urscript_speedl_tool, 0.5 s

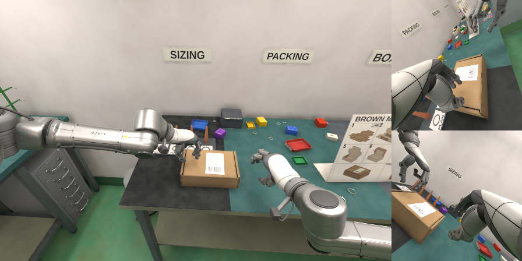R 212 470 398, -12 81 58, -17 -59 79, 44, tips 14 21 134, 26 80 136, 7 81 135, -11 43 71. L -24 497 486, 9 100 5, -86 10 -50, 33, tips 15 -26 133, 27 -76 138, 6 -74 136, -11 -43 71. Base. Head 9 37. Camera 1449, 0 60 80, 100 0 0

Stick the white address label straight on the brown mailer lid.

speedl(in_tool([0.001, 0.000, 0.000, 0.00, 0.00, 0.00]), a=5) # right
rq_move(148) # right
set_thumb([0.000, 0.000, 0.000]) # right
set_index([0.000, 0.000, 0.000]) # right
set_middle([0.000, 0.000, 0.000]) # right
set_ring([0.000, 0.000, 0.000]) # right
speedl(in_tool([-0.059, 0.073, -0.034, -0.05, -0.02, -0.13]), a=5) # left
rq_move(176) # left
set_thumb([0.000, -0.002, 0.003]) # left
set_index([-0.004, 0.002, -0.003]) # left
set_middle([0.002, 0.001, 0.000]) # left
set_ring([0.000, 0.000, 0.000]) # left
set_base([0.000, 0.000, 0.000])
set_head([0.00, 0.00])
